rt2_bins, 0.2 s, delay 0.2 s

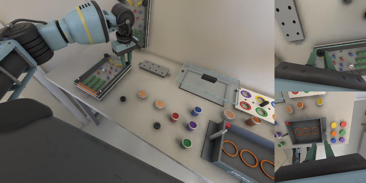R 373 -366 183, 0 0 -100, 0 -100 0, 26. L 611 266 54, 0 0 -100, -87 49 0, 24. Base. Camera 209 30 429, 55 24 -80, 40 -91 0

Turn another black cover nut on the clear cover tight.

0 128 128 128 128 128 128 195 128 128 128 128 128 38 219 128 128 128
